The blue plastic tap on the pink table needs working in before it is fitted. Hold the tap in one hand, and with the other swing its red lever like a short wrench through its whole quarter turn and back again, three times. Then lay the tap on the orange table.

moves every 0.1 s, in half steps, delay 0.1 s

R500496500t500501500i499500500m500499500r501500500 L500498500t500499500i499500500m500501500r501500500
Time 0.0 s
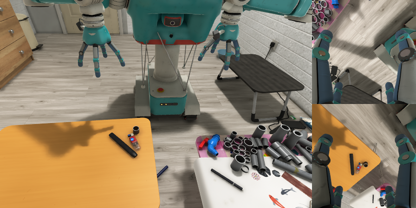C540 R456568385499600501600500507126t500427623i572500623m500572623r428500623e397520426 L565566399500600500400500493126t500573623i573500623m500427623r427500623e634523417

R502498499500502497500t500509500i491500500m500491500r509500500 L499502496498500501500t500491500i491500500m500509500r509500500
R503502498500506493500t500512500i488500500m500488500r512500500 L499512488496500501500t500488500i488500500m500512500r512500500
R505504494500512487500t500511500i489500500m500489500r511500500 L499522478492500503500t500489500i489500500m500511500r511500500
R508506487504516482500t500508499i490500499m500490499r510500499 L497532470489500506500t500492500i489500500m500511500r511500500
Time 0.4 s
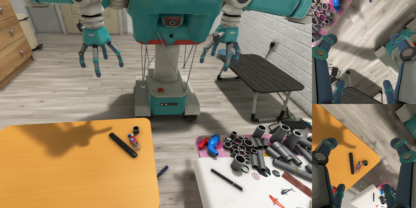C540 R456569384503600501600497504112t500437624i563500624m500563624r437500624e397520426 L565568397499600497400499493113t500563623i563500624m500437624r437500624e634524417

R511508484504520479500t500506500i489500500m500490500r510500500 L497538462486500508500t500494500i489500500m500511500r511500500
R512510483503522478500t500505500i489500500m500489500r511500500 L496544458486500508500t500495500i489500500m500511500r511500500
R512510483502522476500t500505500i488500500m500488500r512500500 L497544457485500506500t500495500i489500500m500511500r511500500
R511512484502522476500t500507500i489500500m500489500r511500500 L497544460485500506500t500494500i489500500m500511500r511500500
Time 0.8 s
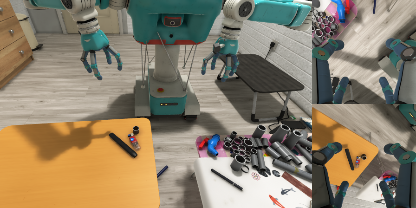C540 R459571381519598502598481488093t500445623i551500623m500551623r449500623e395522427 L564577388494599488400493493093t500555624i551500623m500449623r449500623e635529418

R511510484502522476500t500508500i489500500m500489500r511500500 L497544460484500509500t500492500i489500500m500511500r511500500
R511508484502522476500t500508500i488500500m500488500r512500500 L497546460484500509500t500491500i488500500m500512500r512500500
R511510484503522478500t500508500i488500500m500488500r512500500 L497548460485500506500t500491500i488500500m500512500r512500500
R511510484505522476500t500508500i488500500m500488500r512500500 L497546460485500506500t500492500i488500500m500512500r512500500
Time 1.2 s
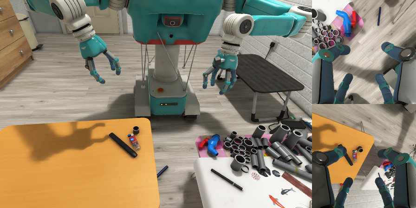C540 R462574377536593499589465472071t500454623i538500624m500538624r462500624e393524430 L563588379489597477401487494071t500546624i538500624m500462624r462500624e636536419

R511510484503520475500t500512500i487500500m500487500r513500500 L497546460486498508500t500489500i494500500m500506500r506500500
R511512484502522476500t500512500i494500500m500494500r506500500 L495548461486498508500t500488500i495500500m500505500r505500500
R512512483503522478500t500512500i494500500m500494500r506500500 L497548462483500508500t500498499i496500499m500504499r504500499
R514510485503522478500t500512500m500496500r504500500 L498548464483500508500t500492497i486500495m500514495r514500495
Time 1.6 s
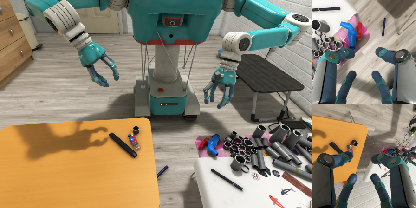C540 R465577373551586494576451457046t500467623i526500624m500526624r474500624e392527432 L563599370484593467402482495050t500533624i529500624m500471624r471500624e635543420

R512510486502522476500t500507498i487500496m500487496r513500496 L498550464486500508500t500495500i499500500m500501500r501500500
R511510484502522476500t500503500i498500500m500498500r502500500 L496550465486500508500t500492499i493500498m500507498r507500498
R511510484503520478500t500506498i492500497m500492497r508500497 L499548468485500506500t500488497i487500495m500513495r513500495
R509508488503516480500t500502501i504500501m500504501r496500501 L498540474486500505500t500499500i501500500m500499500r499500500
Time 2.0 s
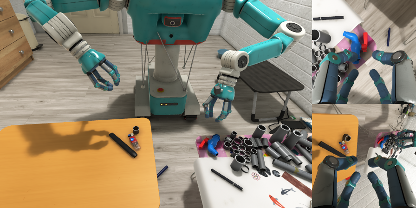C540 R468579369564576486558441445030t500476623i519500622m500519622r481500622e391531434 L562610361479588457403476498036t500527622i522500622m500478622r478500622e634551422

R507506492502512486500 L498530481491500504500t500503501i509500502m500491502r491500502
R506504495500510490500 L499522488494500505500
R505500496500506493500 L500514493t500503501e496506501
L500504497i503500501m500497501r497500501
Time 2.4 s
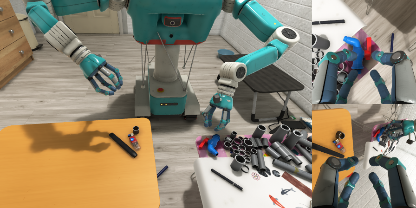C540 R469581367570569481547436439031t500478623i522500623m500522623r478500623e390534435 L562617358476584452404473500041t500528623i526500622m500474622r474500622e633556423

hold
hold
hold
hold
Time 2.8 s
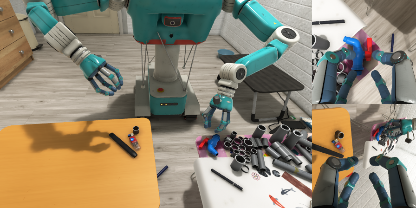C540 R470581367570569481546436439031t500478623i522500623m500522623r478500623e390534435 L562618357476584452404473500043t500528623i528500623m500472623r472500623e633556423

R500496503 L501494502
R500494503
L500494500
R501496502
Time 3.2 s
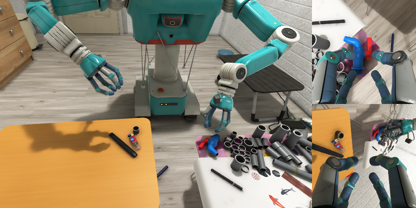C540 R470581367570569481546436439031t500478623i522500623m500522623r478500623e390534435 L562617357476584452404473500043t500528623i528500623m500472623r472500623e633556423

hold
hold
L508502501
L523508500
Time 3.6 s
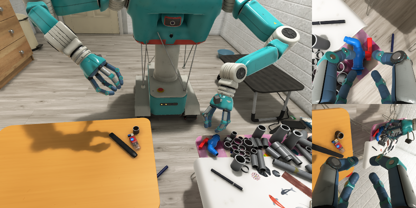C540 R470581367570569481547436439031t500478623i522500623m500522623r478500623e390534435 L562617357476584452404473500043t500528623i528500623m500472623r472500623e633556423

L533520497
L532532496
L525538496
L512536499
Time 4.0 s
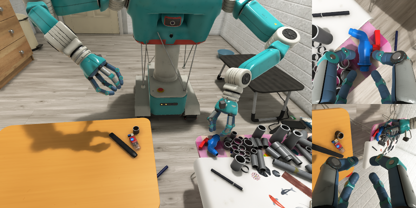C540 R470581367570569481547436439031t500478623i522500623m500522623r478500623e390534435 L569623357476584452404473500043t500528623i528500623m500472623r472500623e635557425

L502528499
L499520498
L499510498t500496500i495500500m500505500r505500500
L499504498
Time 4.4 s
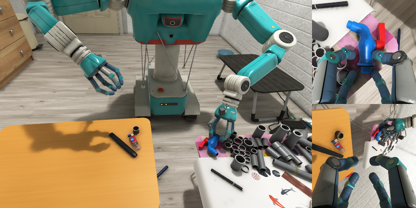C540 R470581367570569481547436439031t500478623i522500623m500522623r478500623e390534435 L569629356476584452404473500043t500528623i528500623m500472623r472500623e634561426

L499500498t500496500i495500500m500505500r505500500
L499500498t500496500i495500500m500505500r505500500
L498500497t500496500i495500500m500505500r505500500
Lt500496500i495500500m500505500r505500500
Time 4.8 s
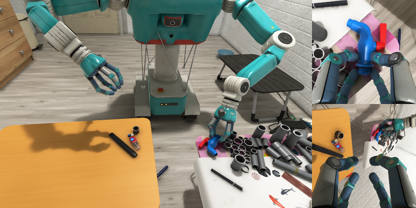C540 R470581367570569481547436439031t500478623i522500623m500522623r478500623e390534435 L569630356476584452404473500032t500523623i522500623m500478623r477500623e633561426

L497498500t500501500i495500500m500501500r505500500
L497500500t500499500i498500499m500503499r502500499
Lt500489495i484500492m500518492r517500492
Lt500480489i472500482m500529482r528500482
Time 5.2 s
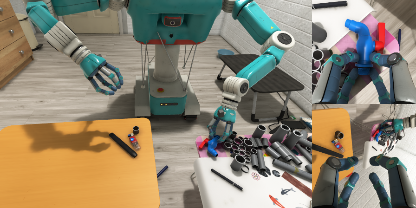C540 R470581367570569481547436439031t500478623i522500623m500522623r478500623e390534435 L569631355476584452404473500030t500522623i520500623m500479624r480500624e633561426

L500500500t500480489i471500481m500529482r529500482
L500502500500500500500t500479488i468500478m500529480r529500480
L500504503t500477486i465500475m500531478r531500478
Lt500476486i464500474m500532477r532500477
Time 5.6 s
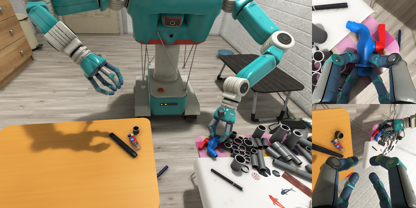C540 R470581367570569481547436439031t500478623i522500623m500522623r478500623e390534435 L568630355476584451404472500024t500520622i520500623m500482622r483500622e633562426

hold
hold
R502500499500504497500 L498486504
R504502495502506493500 L492466503
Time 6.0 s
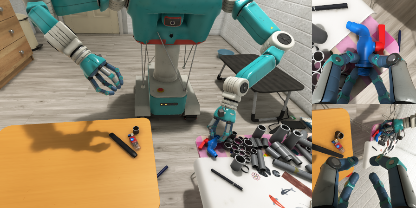C540 R470581367570569481546435439031t500478623i522500623m500522623r478500623e390534435 L568630355476583451404472500024t500519622i519500623m500482622r483500622e633562426

R505502494502510489500 L477444503502500503500
R507504492500512487500 L460428503504498509500
R510506493502514486500 L442428506506496515500e487476480
R510506490502516483500 L428434507507496520500
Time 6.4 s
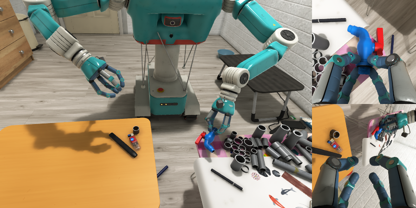C540 R471582365574563476536433435031t500478623i522500623m500522623r478500623e390536436 L562618356472583452405468499021t500517621i517500622m500483622r482500622e633558424

R510506490502516483500 L419444509507494522500
R508506491501514484500 L416450509507494522500
R508508491501514484500 L413456508508494524500
R509508488502514483500 L410460508508494524500
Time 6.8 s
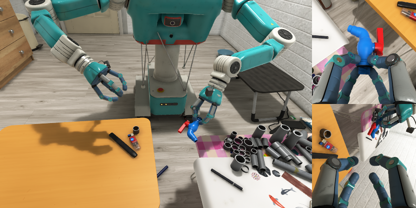C540 R473584363578554468520431431031t500478623i522500623m500522623r478500623e390540437 L544607357461580455412453492021t500517621i517500622m500483622r482500622e627556420

R510506490502516483500 L409466509507494522500
R510508490502516483500e503512500 L408468507507496522500
R508506491501514484500e503506498 L409470509508496524500
R508506491502514486500e503510498 L409472509507494525500
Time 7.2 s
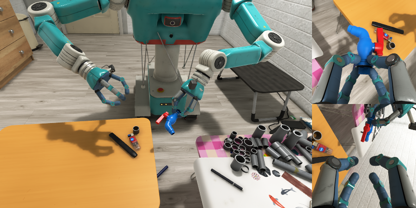C540 R476586360580545460503430428031t500478623i522500623m500522623r478500623e390544438 L523600359449575459422439486021t500517621i517500622m500483622r482500622e615559417

R510506493502514486500e504514499 L419478509506494521500
R510504493500512487500e504516499 L432482506505496516500
R506502495501508492500e504512499 L448484504502498513500
R503504498502504493500e503510500 L464490505502498509500
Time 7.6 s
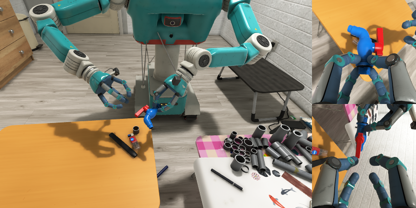C540 R477588358580538453490431428031t500478623i522500623m500522623r478500623e391546437 L506596360440569460432429480021t500517621i517500622m500483622r482500622e603561415

L480490503501498504500
R500498500500502500500
hold
hold
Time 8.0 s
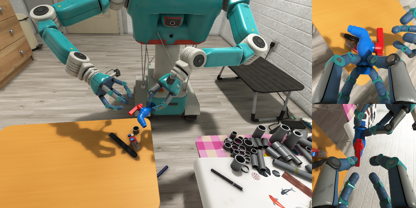C540 R478588358579537451487432428031t500478623i522500623m500522623r478500623e391547437 L503596360438567460434427479021t500517621i517500622m500483622r482500622e599562415

R510512497502502496500 L501498502
R520524490504506495500
R525526486505508494500e519514478
R526516485505508494500
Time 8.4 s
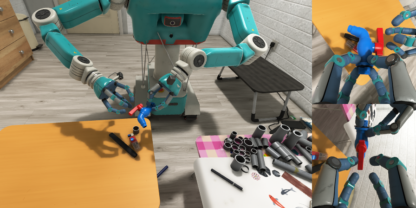C540 R480592356579535450483434427031t500478623i522500623m500522623r478500623e393549436 L503596360438568460434427479021t500517621i517500622m500483622r482500622e600562415

R523512487504506495500
R517508492503504498500t500505499i497500500m500497500r503500500
R509502496t500506499i496500500m500496500r504500500
R505498496t500505500i496500500m500496500r504500500
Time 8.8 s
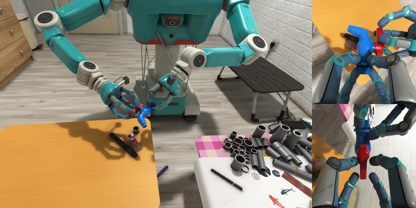C540 R485595354578535448478437426028t500480623i521500623m500521623r479500623e397551432 L503596360438568460434427479021t500517621i517500622m500483622r482500622e600562415

Rt500504500i496500500m500496500r504500500
R502496499t500499500i496500500m500496500r504500500
R502496499t500498500i495500500m500496500r504500500
Ri495500500m500495500r505500500
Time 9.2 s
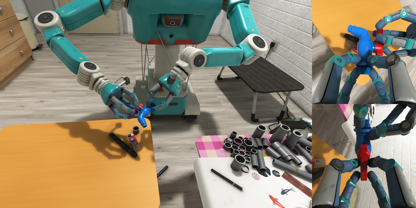C540 R485595353578535448478437426021t500483623i517500623m500517623r483500623e397551431 L503596360438567460434427479021t500517621i517500622m500483622r482500622e600562415

R503496500i495500500m500495500r499500500
Ri499500500m500495500r499500500
Rt500509496i487500493m500487493r515500493
Rt500519489i474500482m500475482r529500482
Rt500525484i467500472m500468472r537500472
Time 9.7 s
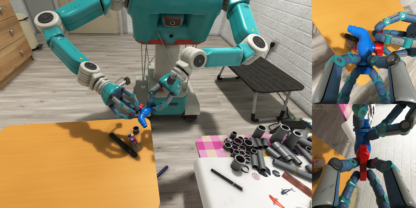C540 R485595353578535448478437426017t500482623i513500623m500512623r483500623e398551430 L503596360438567459434427479021t500517621i517500622m500483622r482500622e600562415

Rt500520487i471500477m500471477r533500476 Lt500480487i467499473m500531478r532499477
R500496500496500501500t500515492i478500485m500478484r526500483
R500494500486496508500m500478485
R503490500473488518500 Li467499474r533499477
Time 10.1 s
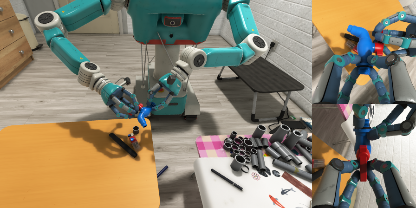C540 R486595353578534447479435427012t500485621i511500622m500511622r485500623e398551430 L503596360438567459434427479020t500517621i517500622m500483622r482500622e600562415

R504484502457480530500t500517490i475500482m500475482r529500480
R507482502443476538500t500519488i472500478m500472478r532500476
R508480504433472544500t500515492i478500485m500478485r526500483
R510480507426468548500
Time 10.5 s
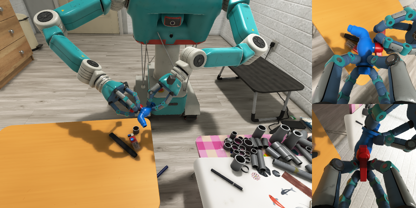C540 R487592353578534447507412453012t500485621i511500621m500511622r485500623e398550430 L503596360438567460434427479020t500517621i517500622m500483622r482500622e600562415

R512482509424468552500t500517490i475501482m500475482r529501480
R511484512424468552500t500519488i472501479m500472478r532501476 Li467499474m499531478r533499477
R511488514426470548500t500521486i469501475m500470475r535501472 Li467499474m499531478r533499477
R511492514431472545500i469501475r535501472 Li467499474m499531478r533499477
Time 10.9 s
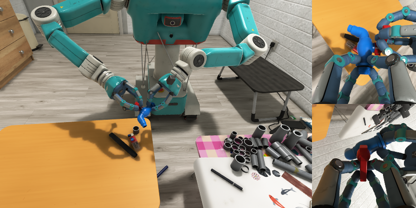C540 R490589355578535448547412511012t500486621i511500622m500511622r485500623e397546428 L503596360438567459434427479020t500517621i517500622m500483622r482500622e599562415

R508494511445478537500i470501476r534501472 L501496502501500502500i467499474m499531478r533499477
R504496509464484525500i470501476r534501473e507462482 Li467499474m499531478r534499476
R501498504482492513500e504478489 Lt500480488i467499474m499531479r533499477
R500498503494498505500 L502496503i467499474m499531478r534499475
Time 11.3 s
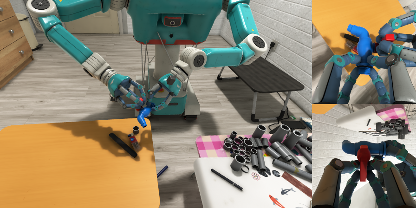C540 R491589357578534448560435547011t500486621i511500621m500511622r485500622e398538425 L503596360438567460435427479020t500516621i517500622m500483622r482500623e599562415

Li468499474m499532477r534498475
Rt500520487i470501476r535501472 Li467498474m499532477r534498475
R499498498502500499500i470501476r535501472 Lt500481488i467498474m499532477r534498475
R498498497511506492500i470501476r535501472 Li468498474m499532477r534498474
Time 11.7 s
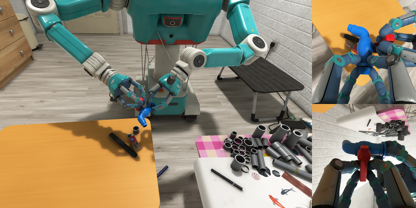C540 R491589357578534447560436548011t500486621i511500622m500511622r485500622e399537424 L503596360438567459435427479020t500516621i516500622m500483622r482500623e600563416

R494498495527512482500i470501476r535501472 Li468498474m499532477r534498474
R490498490544520472500i470502476r534501472 Li467498474m499531478r534498475
R485502486558526461500i470502476m500471476r534502472 Li467498474m499531478r534498475
R484504485569530452500i470502476r534502472 Li467498474m498531478r534498475
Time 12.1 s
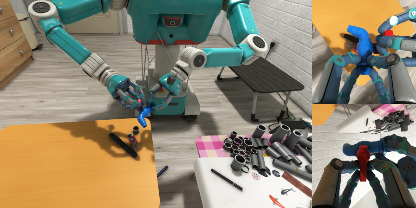C540 R490589356578535447553419524012t500486621i511500621m500511622r486500622e398541426 L503596360438567460435427479020t500516621i516500622m500483622r482500622e600562415

R482508486577534446500i470502476r534502472 Li467498474m498531478r534498475
R486510488579536445500i470502476r534502472 Li467498474m498531478r534498474
R486512491579536445500i470502476r534502472 Li467498474m498531478r534498474
R488514497576532448500i470502476r534502472 Li467498474m498531478r534498474
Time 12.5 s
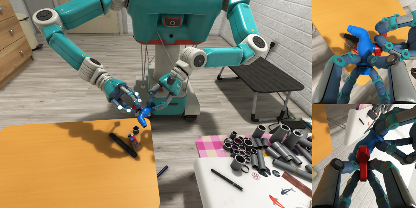C540 R487592353578534447517408465012t500486621i511500621m500511622r486500622e397549429 L503596360438567460435427479020t500516621i516500622m500483622r482500622e600562415

R490514500571530451500t500518489i472502479m500473480r532502475 Li467498474m498531478r534498474
R494512502557524462500t500520487i470502476m500471477r534502472 Li467498474m498531478r535498474
R497506502538516474500t500515491i476503483m501477484r529503479 Li467498474m498531478r535498474
R498502501519508485500t500516490i475503482m501476483r529503478 Li467498474m498531478r534498475
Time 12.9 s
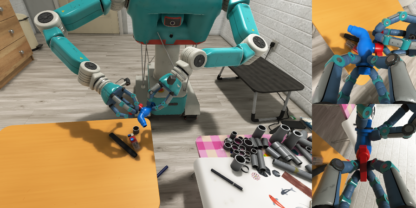C540 R486595353578534447480435427012t500486621i511500621m500511622r486500622e397551430 L503595360438567460435427479020t500516621i516500622m500483622r482500622e600562415

Rt500519488i472503479m501473479r532503475 Li467498474m498531478r534498475
Rt500521487i470503476m501470476r535502472 Li467498474m498531478r535498474
Rt500521486i470503476r534502471 Lt500481489i467498474m498531478r535498474
R500494500502502499500i470503476r534503471 Li468498474m498531478r535498474
R498496501508504497500i470503476r534503471 Li468498474m498531478r535498474
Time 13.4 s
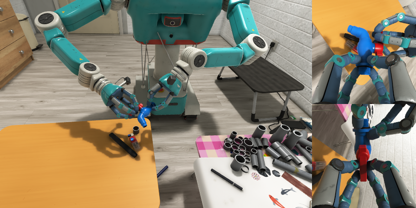C540 R485596353578534447475440424012t500485621i511500621m500511622r486500622e398552431 L503596360438567460435427479020t500516621i516500622m500483622r482500622e600562415

R498498501512506493500i470503477m501471477r534503472 Li468498474m498531478r535498474
R498500501513506490500i470503477m501471477r534503472 Li468498475m498531478r535498474
R498500501513504490500i471503477m501471477r534503472 Li468498474m498531478r535498474
R500498500508504494500i471503477m501471477r534503472 Li468498475m498531478r535498474
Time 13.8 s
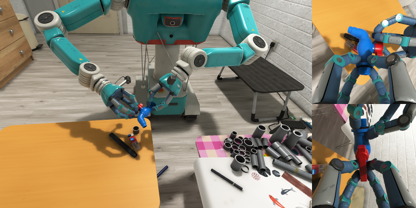C540 R485596353578534447470447421013t500485621i510500621m500511622r486500622e397551430 L503595360438567460435427479020t500517621i516500622m500483622r482500622e600562415

Ri471503477m501471477r534503472 Li468498475m497531478r534498475
Ri471503477m501471477r534503472 Li468498475m497531478r534498475
Ri471503477m501471477r534503472 Li468498475m497531478r534498474
R500494500500500500500i471503477m501471477r534503472 Li468498475m497531477r535498474
R500490500488494507500i471503477m501471477r534503472 Li468498475m497531477r535498474
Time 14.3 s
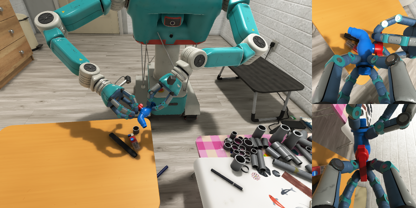C540 R485596353578535447469448420013t500485621i510500621m500511622r486500622e398551430 L503595360438568460435427478020t500517621i516500622m500483622r482500622e600562415

R502486499473488518500i471503477m501471477r534503472 Li468498475m497531477r535498474
R504484499453480531500i471503477m501471477r534503472 Li468498475m497531477r535498472
R506480498439474542500i470503476m501471477r534503471 Li468498475m497531477r536498472
R508478501427470550500i470503476m501471477r534503471 Li468498475m497531477r536498472
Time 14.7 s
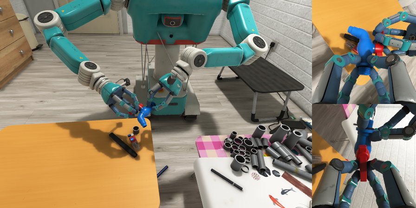C540 R486594353578534448489425435012t500486621i511500621m500511622r486500622e397551430 L503595360438567460435427479020t500517621i516500622m500483622r481500623e600562415

R511476504418466554500t500520487i471503477m501471477r534503471 Lt499481489i468498476m497531478r536498472
R512478509417464556500i471503477m501471477r534503471 Lt499481489i469498476m497531477r536498472
R513482510415464557500i471503477m501471477r535503471 Lt499481489i469498476m497531477r536498472
R512486513418466554500i471503477m501471477r535503471 Lt499481489i469498476m497531477r536498472
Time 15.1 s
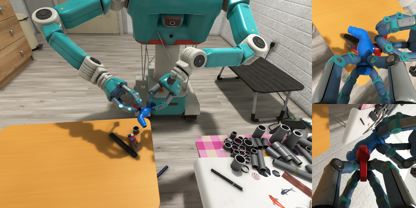C540 R489590354578535448535407490012t500486621i511500621m500511622r486500622e397548429 L503596360438567460435427479020t500517621i516500622m500483622r481500623e600562416

R511490514423468551500i470504477m501471477r535503471 Lt499481489i469498476m497531477r536498471
R508492511439474542500i470504477m501471477r535503471 Lt499481489i469498476m497531477r536498471
R504494509457482530500i470504477m501471477r535503471 Lt499481489i469498476m497531477r536498471
R501494504476492515500i470504477m501471477r535503471 Lt499481489i469497476m497531477r536498471
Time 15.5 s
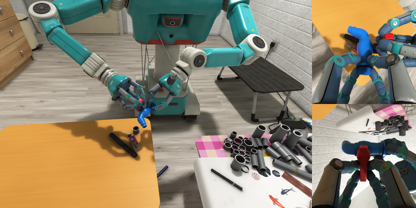C540 R491589357578535448559431542011t500486621i511500622m500511622r486500622e398542427 L503596360438567459435427479020t500516621i516500622m500483622r481500623e600562415

Ri470504476m501470475r535503470 Lt499482489i469497477m497532477r535498474
Rt500519488i470504476m501470475r535503470 Lt499482489i469497476m497532476r535498472
Ri470504476m501470475r535503470 Li469497477m497532477r536498471
R497498500500500500500i470504476m501470475r535504470 Lt499482489i469497477m496532476r537498470
R496498498511506492500i470504476m501470475r535504470 Lt499482490i469497477m496532477r536498471
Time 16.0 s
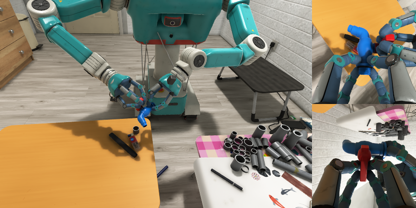C540 R491589357578534447560436547011t500486621i511500622m500511622r486500622e398539425 L503596360438566459435427479020t500516621i516500621m500483622r481500623e600563416

R494498495525512483500i470504476m501470475r535504470 Lt499482489i469497477m496532476r536498471
R492498489541518471500i470504476m501471477r535504470 Lt499482489i469497477m496532476r536497472
R486500485558526461500i470504476m501471477r535504470 Lt499482489i469497477m496532476r536498471
R484506485569530452500i470504476m501471477r535504470 Lt499482489i469497477m496532476r536498471
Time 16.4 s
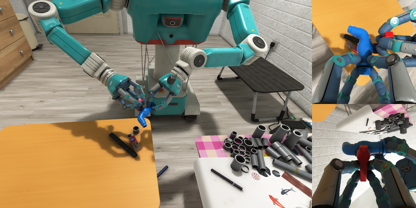C540 R491589356578534448555422530011t500486621i511500622m500511622r486500622e397543427 L503595360438567459435427479020t500516621i516500622m500483622r481500623e600563416

R485506486576534448500i470504476m501471477r535504470 Lt499482489i470497477m496532476r536497471
R484512489579536445500t500519488i470504476m501471477r535504470 Lt499482489i470497477m496532476r536497471
R486512491580534447500i470504476m501471477r535504470 Lt499482489i470497477m496532476r536497471
R486514495576532448500i470504476m501471477r535504470 Lt499482489i470497477m496532476r536497471
